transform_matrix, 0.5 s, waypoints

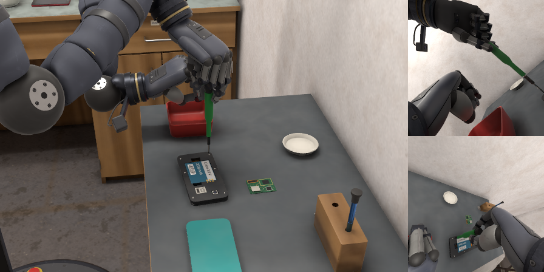R 458 -39 1023, -2 -12 -99, 93 -38 3, 3, tips 15 34 124, 16 59 125, 6 45 63, -10 43 56, -22 42 50. L 460 76 962, 84 25 -49, -51 3 -86, 0, tips 21 -44 80, 18 -48 125, 6 -43 74, -10 -40 67, -22 -39 60. Base. Camera 509 -868 1489, -6 83 -56, 100 7 -1
right matrix: 0.378 0.925 -0.018 0.458 0.919 -0.378 -0.115 -0.039 -0.113 0.027 -0.993 1.023; gripper: 0.003; thumb: 0.015 0.034 0.124; index: 0.016 0.059 0.125; middle: 0.006 0.045 0.063; ring: -0.010 0.043 0.056; little: -0.022 0.042 0.050
left matrix: 0.198 -0.511 0.837 0.460 -0.969 0.027 0.246 0.076 -0.148 -0.859 -0.490 0.962; gripper: 0.000; thumb: 0.021 -0.044 0.080; index: 0.018 -0.048 0.125; middle: 0.006 -0.043 0.074; ring: -0.010 -0.040 0.067; little: -0.022 -0.039 0.060
base: 0.000 0.000 0.000

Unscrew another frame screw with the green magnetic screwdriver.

right matrix: 0.377 0.926 -0.018 0.459 0.919 -0.377 -0.115 -0.039 -0.113 0.027 -0.993 1.020; gripper: 0.000; thumb: 0.017 0.053 0.118; index: 0.019 0.041 0.118; ring: -0.011 0.042 0.056
left matrix: 0.195 -0.520 0.831 0.460 -0.969 0.026 0.244 0.076 -0.148 -0.854 -0.499 0.962; index: 0.017 -0.048 0.124; middle: 0.006 -0.043 0.075
base: 0.001 0.000 0.001
